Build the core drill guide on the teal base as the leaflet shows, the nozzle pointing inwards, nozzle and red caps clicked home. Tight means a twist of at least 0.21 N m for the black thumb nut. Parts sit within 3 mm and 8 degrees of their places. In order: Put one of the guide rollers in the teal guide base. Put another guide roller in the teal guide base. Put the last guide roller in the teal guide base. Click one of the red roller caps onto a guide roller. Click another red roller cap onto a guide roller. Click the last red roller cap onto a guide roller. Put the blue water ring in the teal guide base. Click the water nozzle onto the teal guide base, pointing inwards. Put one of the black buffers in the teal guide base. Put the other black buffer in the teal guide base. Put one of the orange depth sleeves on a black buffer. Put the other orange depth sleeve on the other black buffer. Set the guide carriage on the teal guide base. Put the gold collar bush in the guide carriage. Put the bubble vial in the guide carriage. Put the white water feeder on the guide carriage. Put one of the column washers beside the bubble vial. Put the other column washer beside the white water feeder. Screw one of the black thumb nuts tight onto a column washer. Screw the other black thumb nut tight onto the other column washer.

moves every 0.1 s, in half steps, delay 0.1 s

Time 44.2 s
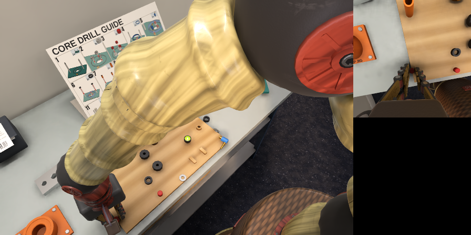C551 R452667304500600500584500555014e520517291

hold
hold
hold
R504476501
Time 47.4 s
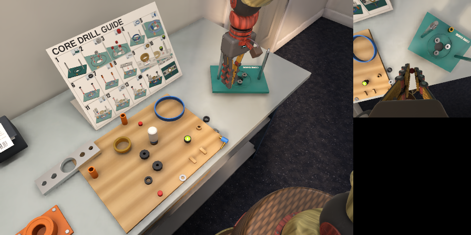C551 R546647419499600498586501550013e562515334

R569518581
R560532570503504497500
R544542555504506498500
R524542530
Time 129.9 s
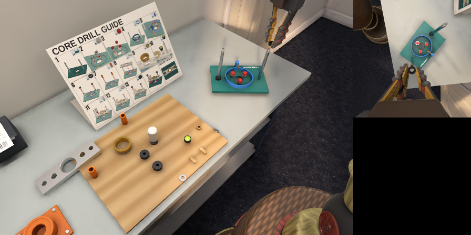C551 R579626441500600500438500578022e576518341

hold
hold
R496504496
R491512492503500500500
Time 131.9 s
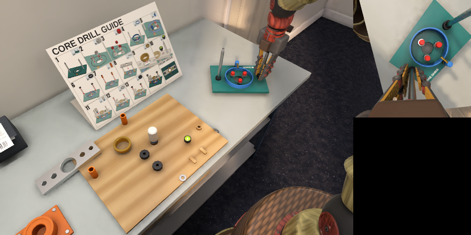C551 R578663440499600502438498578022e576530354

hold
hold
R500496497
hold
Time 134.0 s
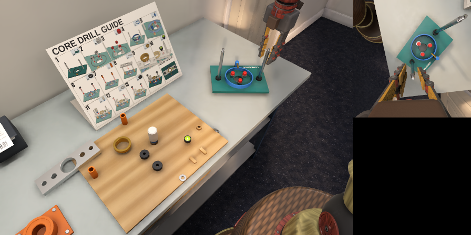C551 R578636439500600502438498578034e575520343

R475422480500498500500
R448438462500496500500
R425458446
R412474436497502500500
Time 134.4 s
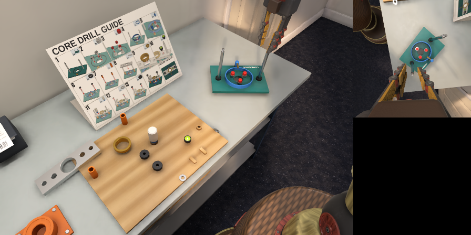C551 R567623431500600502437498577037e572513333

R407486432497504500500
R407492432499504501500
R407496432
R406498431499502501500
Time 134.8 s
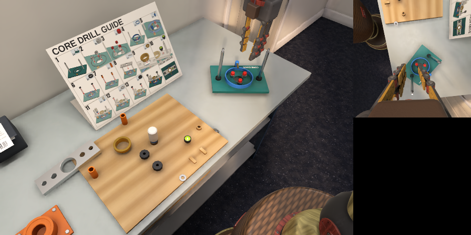C551 R547622418500600502438498579037e566509323

R405500432
R405500432
R406502433
R406504433
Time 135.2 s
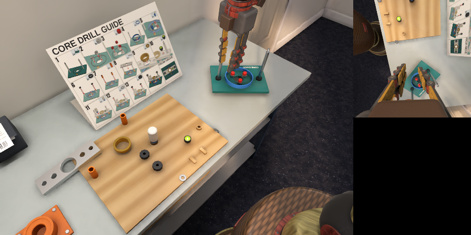C551 R528622404500600502439499579037e561506314

R405506432
R406506431497498503500
R406508433
R407510435499498501500
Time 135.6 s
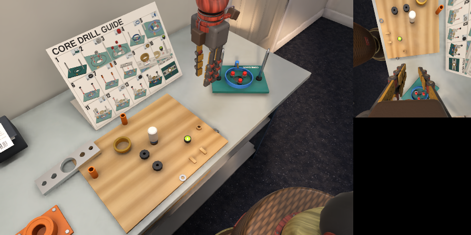C551 R511624392500600501438499579037e557506309

R406510433499496501500
R406508433
R407510435
R407512435499498501500
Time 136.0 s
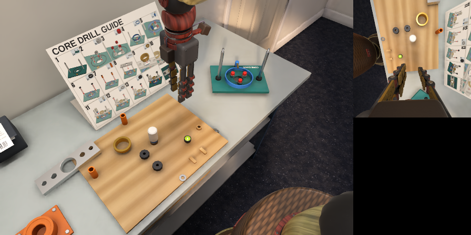C551 R491626378500600501437499577037e551506306

R406514436
R406514436
R407516435497498503500
R409518436
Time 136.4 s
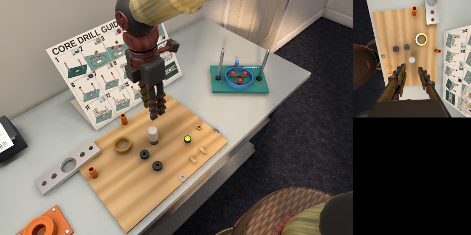C551 R469630363501600500436500576037e543508305

R409520436
R409520436
R408522438500502503500
R409526439
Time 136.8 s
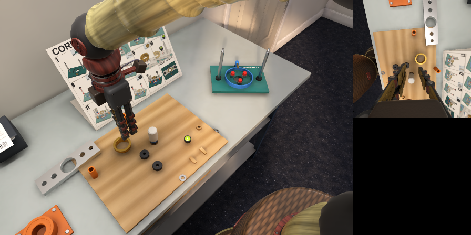C551 R453634351501600501436500577037e532512304

R410530438499500501500
R413536440499496501500
R425544448499492501500
R442550459500490503500
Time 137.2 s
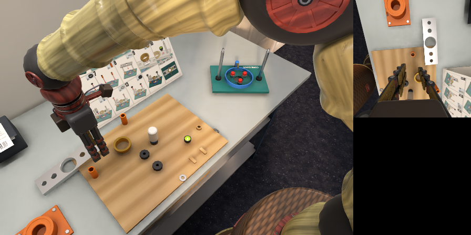C551 R434644338501600500433501575037e519518303

R468548478
R490538493
R501520501
hold
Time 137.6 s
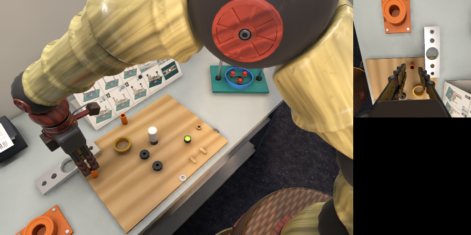C551 R431651336500600501432500573037e513522303

R503498500499500501500
hold
hold
hold
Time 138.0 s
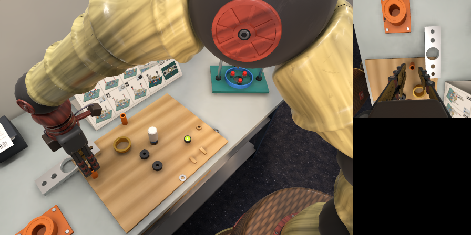C551 R431651336500600500432500573037e513522303

hold
R504496501
hold
R504498501
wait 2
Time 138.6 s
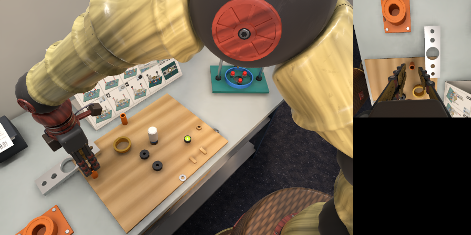C551 R431651336500600500432500573037e513522304

R503496500
R503504500
R504520501500498500500
R504534501
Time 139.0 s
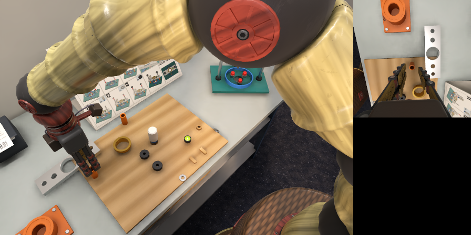C551 R431653336500600500432500573037e513523304

R501536501
R500532500
R503528500
R503518500
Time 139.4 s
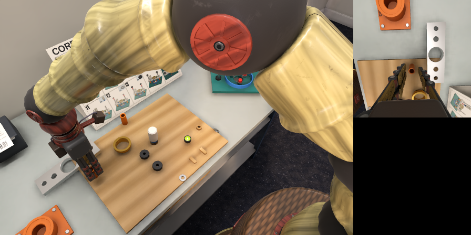C551 R431661336500600500432500573037e509526305

R503506500
hold
R504496498500500500473
hold
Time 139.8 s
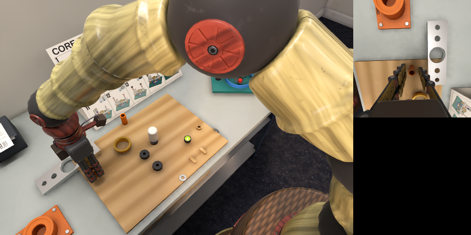C551 R431662336500600500432500573037e509527306

hold
hold
hold
hold
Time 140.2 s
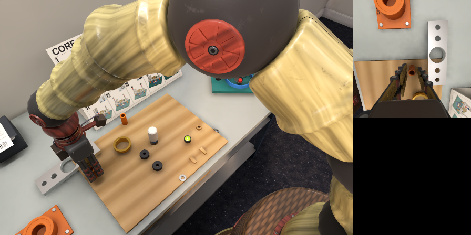C551 R431662336500600500432500573023e509527305

hold
hold
hold
hold
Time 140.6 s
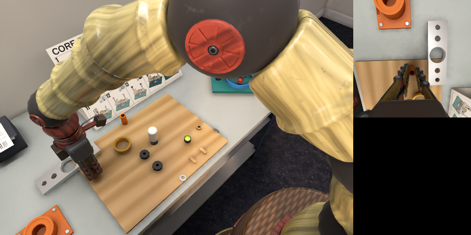C551 R431662336500600500432500573018e509527305

R504476501
R509454505
R526434525500502500500
R548432542
R564434560
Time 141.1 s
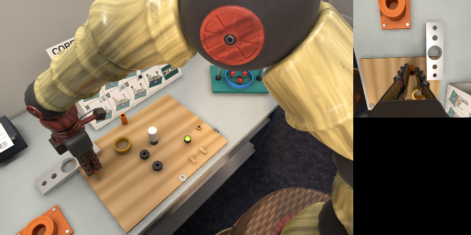C551 R434653339500600500432500573018e516521305

R570442566500500500500
R574450570
R576452571
R579454571
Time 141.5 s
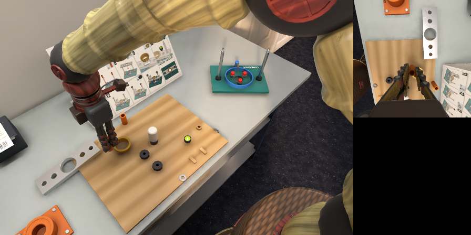C551 R450640355499600500432500573018e528515308

R577456573
R577460573
R579462574
R579462574
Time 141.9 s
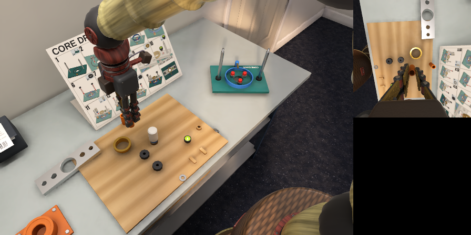C551 R464633368499600499432500573018e537512310

R579462574501502499500
R580464575
R580466575
R580468575501502499500
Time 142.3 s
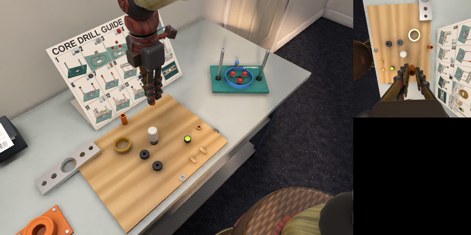C551 R481625386499600500433500574018e544510314

R579468577
R580470575
R580472575
R580474575
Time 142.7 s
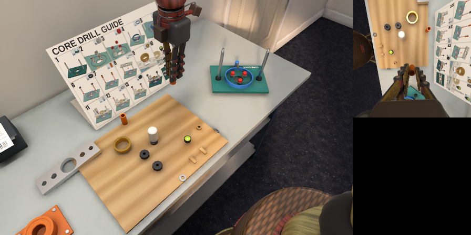C551 R495620400499600500433500575018e549510318

R579472577501502499500
R580476575
R580478575501500499500
R580480575
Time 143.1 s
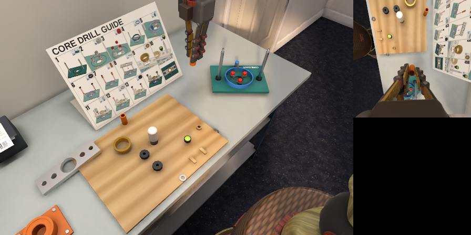C551 R514615418500600499434500575018e554511326

R580482578
R580488575
R579496574501502499500
R567510563501506499500
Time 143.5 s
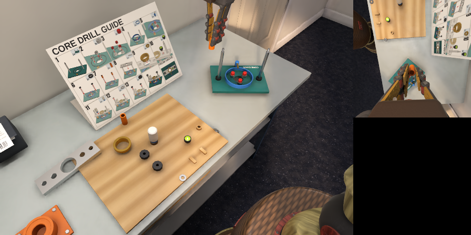C551 R528613432500600499434500575018e558516336

R552526549501510499500
R528536526
R510534507
R498518496
